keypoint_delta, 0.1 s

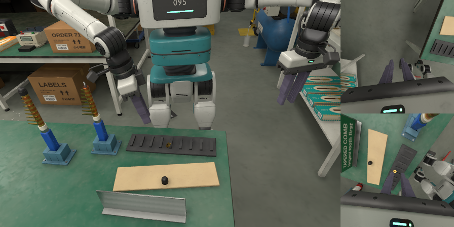R -106 435 547, 22 97 3, -16 0 99, 25. L 351 413 574, -3 99 10, -98 0 -22, 26. Base. Camera 590, -4 62 79, 100 6 0

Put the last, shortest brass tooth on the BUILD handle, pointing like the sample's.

R504525506508495491522496492 L500500500 B500500500
